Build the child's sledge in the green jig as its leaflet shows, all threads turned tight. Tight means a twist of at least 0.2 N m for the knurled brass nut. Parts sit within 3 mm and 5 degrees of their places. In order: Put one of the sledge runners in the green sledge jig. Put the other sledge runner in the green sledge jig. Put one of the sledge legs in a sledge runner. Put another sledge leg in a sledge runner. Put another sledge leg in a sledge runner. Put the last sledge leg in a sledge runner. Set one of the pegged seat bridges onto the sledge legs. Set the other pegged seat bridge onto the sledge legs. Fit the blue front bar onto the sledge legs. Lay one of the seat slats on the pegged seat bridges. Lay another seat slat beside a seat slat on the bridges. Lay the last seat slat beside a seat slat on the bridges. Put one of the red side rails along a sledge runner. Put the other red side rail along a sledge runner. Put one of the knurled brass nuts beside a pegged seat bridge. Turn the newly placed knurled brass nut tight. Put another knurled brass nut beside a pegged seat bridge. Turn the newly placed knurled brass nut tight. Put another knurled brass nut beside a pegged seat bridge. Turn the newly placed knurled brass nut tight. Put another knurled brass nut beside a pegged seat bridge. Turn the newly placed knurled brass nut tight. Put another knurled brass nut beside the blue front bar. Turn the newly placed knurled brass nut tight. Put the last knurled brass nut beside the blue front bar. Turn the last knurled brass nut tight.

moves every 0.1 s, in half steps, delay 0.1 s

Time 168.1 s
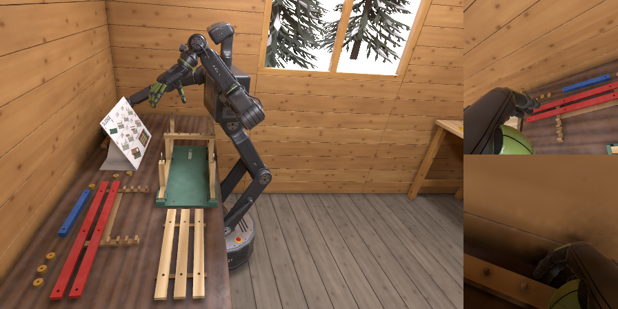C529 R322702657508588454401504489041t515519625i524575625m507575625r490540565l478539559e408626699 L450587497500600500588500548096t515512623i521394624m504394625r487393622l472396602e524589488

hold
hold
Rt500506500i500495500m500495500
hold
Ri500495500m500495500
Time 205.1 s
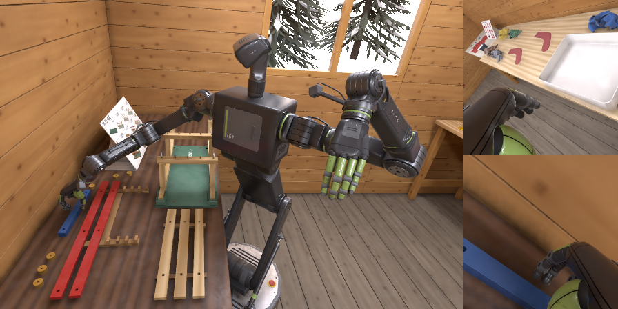C529 R354700476500600500400500491039t515520625i524573626m506574625r490540566l479539560e417644546 L565587385500600500541500591096t515512623i521394624m504394625r487393622l472396602e629589423

R500514502
hold
hold
R502498502t500506500i500494500m500496501
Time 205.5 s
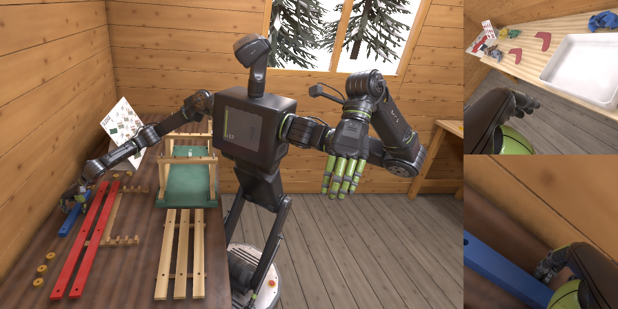C529 R354704476500600500400500492039t515520625i524573626m506574625r490540566l479539560e417646545 L565587385500600500541500591096t515512623i521394624m504394625r487393622l472396602e629589423

hold
Ri500494500m500495500
Rt500505500i500494500m500494500
Rt500505500i500494500m500494500
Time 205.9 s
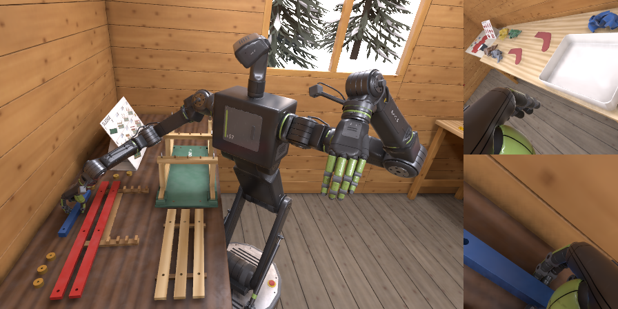C529 R354704477500600500400500492028t515526625i524567626m506569626r490540566l479539560e417646545 L565587385500600500541500591096t515512623i521394624m504394625r487393622l472396602e629589423

Rt499505500i500499500m500495500
Rt499500499
Rt500506499i499495499m500498499r500500499
Rt501510497i499492498m500496498r500500497l500500498
Rt501514497i499492498m500494498l501500497
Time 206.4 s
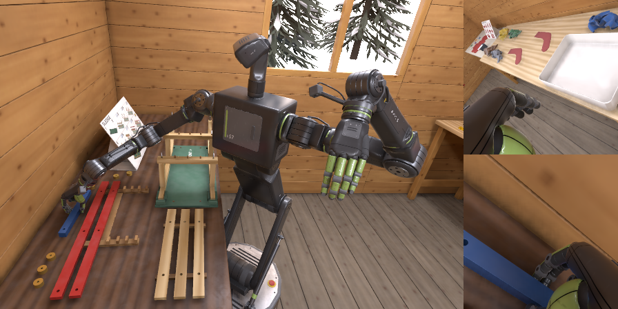C529 R354704477500600500400500492023t515527625i524565626m506565626r490540566l479539560e417646545 L565587385500600500541500591096t515512623i521394624m504394625r487393622l472396602e629589423

Rm500495498r500500497
Rr500500497l501501497
Rr500500497
Rr500500497l500500498
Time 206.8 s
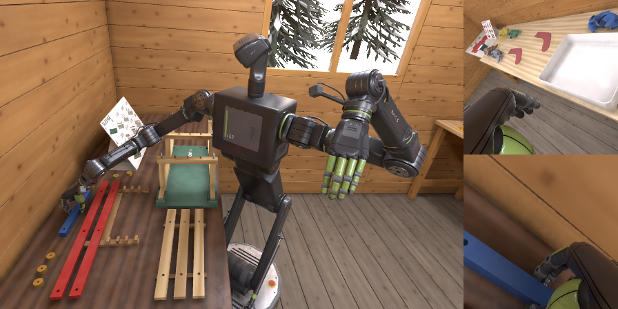C529 R354704477500600500400500492022t515528625i524564626m507565625r490540562l479539556e417646545 L565587385500600500541500591096t515512623i521394624m504394625r487393622l472396602e629589423

Rr500500497l500500498
hold
Rr500501497l500501498
R500498502
hold
Rm499495498r499501499l500501499
hold
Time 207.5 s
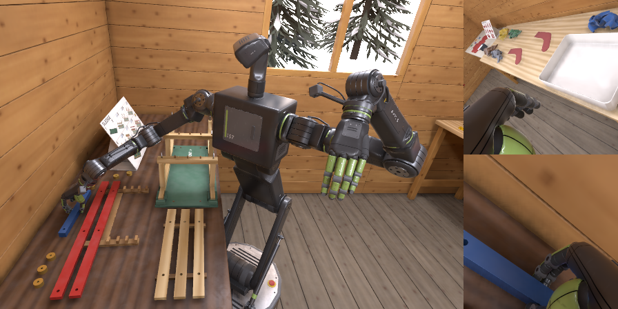C529 R354704477500600500400500492022t515528625i524564626m506565625r490541557l478541552e417646545 L565587385500600500541500591096t515512623i521394624m504394625r487393622l472396602e629589423

hold
R500478502r500502499l500501499
R500456502
R500430502
R502414500
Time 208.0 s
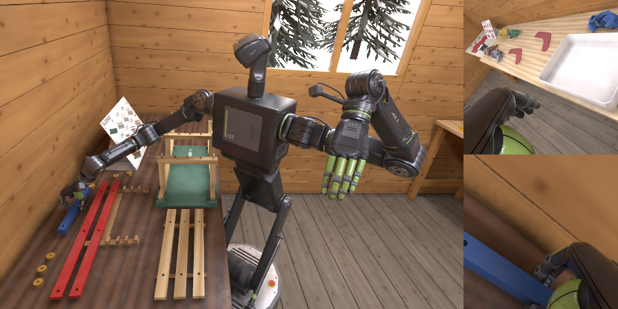C529 R354698477500600500400500492022t515528625i524564626m506565625r490543556l478542551e417644546 L565587385500600500541500591096t515512623i521394624m504394625r487393622l472396602e629589423

R500406500e480464511
R502406500
R502408502
R502408502
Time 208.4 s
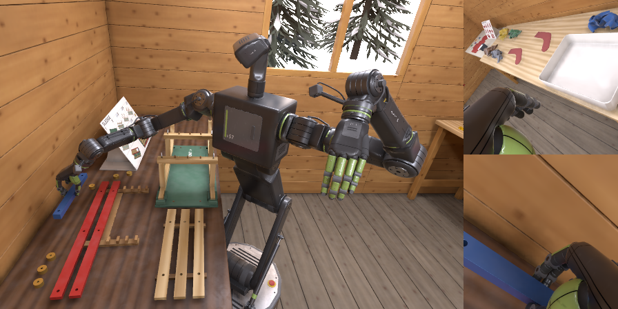C529 R354679477500600500400500492022t515528625i524564626m506565625r490543556l478542551e413638549 L565587385500600500541500591096t515512623i521394624m504394625r487393622l472396602e629589423

R500406502
R500406500
R502406500
R502408502
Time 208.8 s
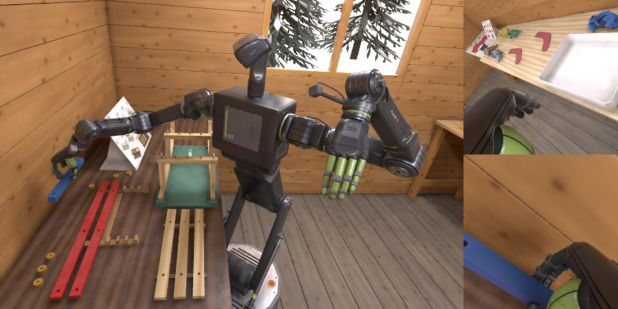C529 R354660477500600500400500492022t515528625i524564626m506565625r490543556l478542551e410632548 L565587385500600500541500591096t515512623i521394624m504394625r487393622l472396602e629589423

R502406502
R502408502
R502410500
R502416500
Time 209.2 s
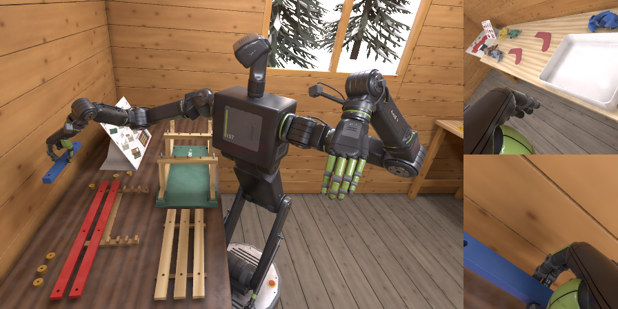C529 R354640477500600500400500492022t515528625i524564626m506565625r490543556l478542551e407626544 L565587385500600500541500591096t515512623i521394624m504394625r487393622l472396602e629589423

R502434502e491472482
R500454502e492474490
R500476502e496488494
hold
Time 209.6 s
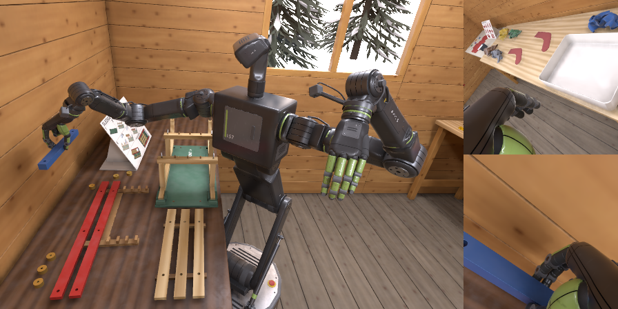C529 R354628477500600500400500491022t515528625i524564626m506565625r490543556l478542551e404620540 L565587385500600500541500591096t515512623i521394624m504394625r487393622l472396602e630589423

R502498502
hold
hold
B499501495
B497502485
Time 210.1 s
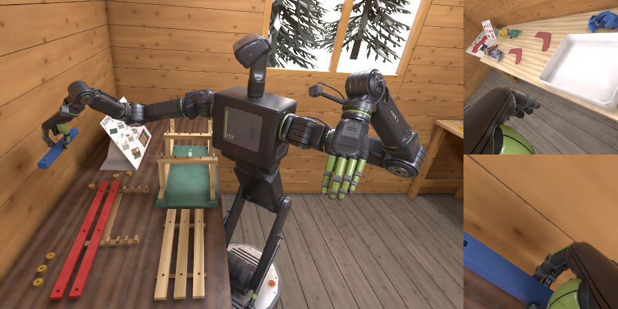C529 R354628477500600500400500491022t515528625i524564626m506565625r490543556l478542551e404619540 L565587385500600500541500591096t515512623i521394624m504394625r487393622l472396602e629589422

B494503473
B491504463
B489505454
B488506445
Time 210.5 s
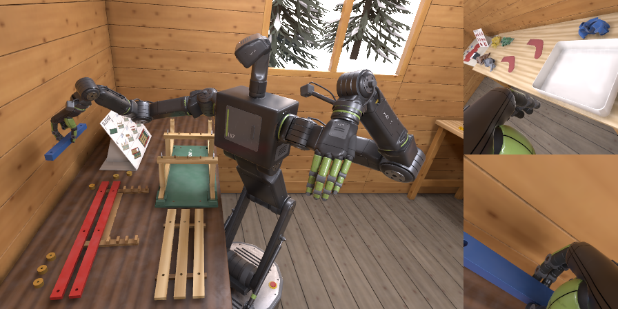C529 R354628494500600500400500500022t515528625i524564626m506565625r490543556l478542551e409619550 L556587384500600500548500587096t515512623i521394624m504394625r487393622l472396602e625589417

B487507437
B485508431
B484508426
Rt502513496 B483509422
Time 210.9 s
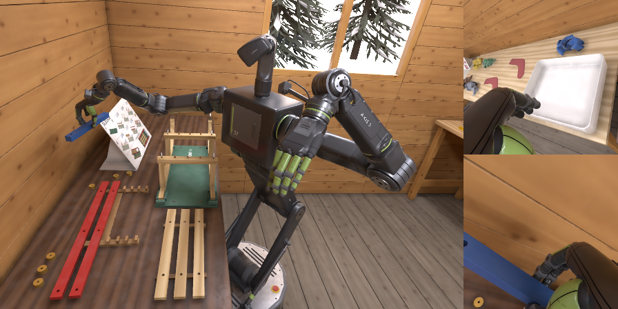C529 R359628532500600500402500519022t515528625i524564626m506565625r490543556l478542551e423619575 L536587385500600500564500577096t515512623i521394624m504394625r487393622l472396602e611589405

B482509419
B482509419
B482509420
B483510422
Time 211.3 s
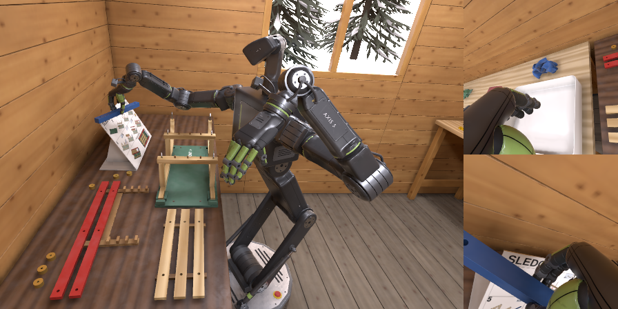C529 R376628576500600500409500542021t515528624i524564626m506565625r490543556l478542551e447619603 L513587392500600500581500559096t515512623i521394624m504394625r487393622l472396602e590589393

B484509426
B485508432
B486507439
B488506447
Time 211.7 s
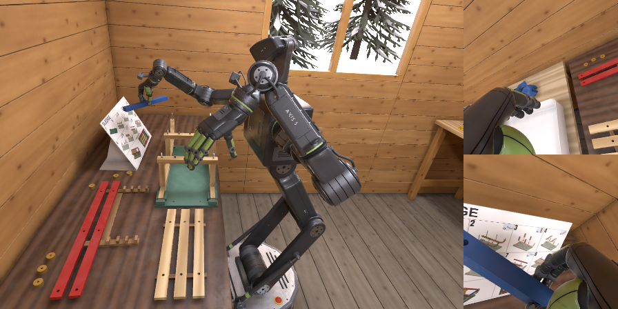C529 R400628611500600500420500561021t515528624i524564626m506565625r490543556l478542551e476619622 L494587402500600500591500541096t515512623i521394624m504394625r487393622l472396602e569589387

B490505455
B492504464
B495502475
B497501486
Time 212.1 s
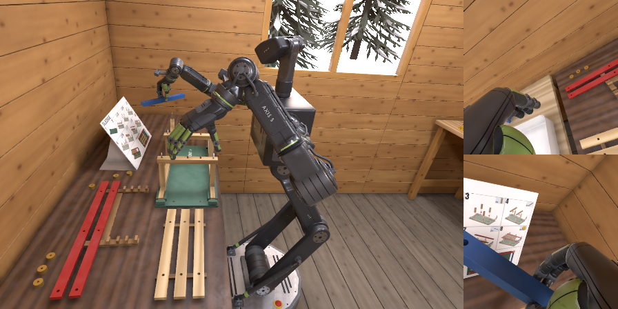C529 R417628629500600500429500570021t515528624i524564626m506565625r490543556l478542551e495619631 L484587410500600500596500529096t515512623i521394624m504394625r487393622l472396602e555589385

hold
hold
hold
hold
